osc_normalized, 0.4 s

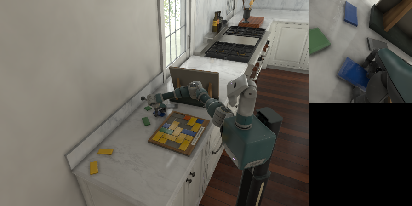R 287 -703 -1, 1 1 -100, -78 -63 -1, 32, tips 16 15 109, 16 79 109, 6 44 74, -10 40 66, -21 39 60. Base. Camera 660 753 1110, -19 -81 -55, -96 27 -6

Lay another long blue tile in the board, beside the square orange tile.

[0.000, -0.002, -0.002, 0.000, 0.000, 0.000, 0.78, 0.003, 0.079, -0.015, 0.009, -0.073, -0.024, 0.000, 0.000, -0.014, 0.000, 0.000, -0.020, -0.002, 0.000, -0.018, 0.000, 0.000, 0.000]
